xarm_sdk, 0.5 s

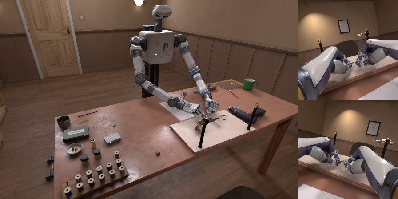R 782 -16 47, 55 58 -60, 73 1 68, 0, tips 10 41 124, 18 47 124, 6 44 65, -10 42 58, -21 41 53. L 780 24 49, 56 -57 -60, -73 0 -68, 0, tips 10 -42 124, 17 -46 124, 6 -44 66, -10 -42 58, -21 -41 53. Base. Camera 1470 -724 660, -80 36 -47, 41 91 1
right.set_servo_cartesian([781.6, -16.1, 46.8, 131.6, -24.8, 115.9])
right.set_gripper_position(0)
right.move_thumb(9.8, 41.4, 124.1)
right.move_index(18.0, 46.6, 124.1)
right.move_middle(6.0, 44.1, 65.3)
right.move_ring(-9.8, 41.9, 58.1)
right.move_little(-21.3, 41.0, 52.6)
left.set_servo_cartesian([779.8, 23.8, 48.7, -131.2, -24.8, -115.2])
left.set_gripper_position(0)
left.move_thumb(9.6, -42.0, 124.3)
left.move_index(17.5, -46.2, 123.8)
left.move_middle(6.1, -44.1, 65.6)
left.move_ring(-9.7, -42.0, 58.3)
left.move_little(-21.1, -40.7, 52.9)
base.move(0.0, 0.0, 0.0)

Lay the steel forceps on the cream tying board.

right.set_servo_cartesian([781.5, -16.0, 44.1, 131.7, -24.7, 115.9])
right.set_gripper_position(5)
right.move_thumb(15.8, 47.4, 123.1)
right.move_index(18.1, 42.4, 122.7)
right.move_middle(6.0, 43.9, 67.7)
right.move_ring(-9.8, 41.6, 60.0)
right.move_little(-21.4, 40.0, 53.8)
left.set_servo_cartesian([779.8, 23.9, 46.9, -131.3, -24.8, -115.2])
left.move_thumb(15.3, -48.6, 122.5)
left.move_index(18.3, -42.7, 122.5)
left.move_middle(6.1, -44.1, 67.2)
left.move_ring(-9.7, -41.1, 60.0)
left.move_little(-21.2, -40.8, 53.8)
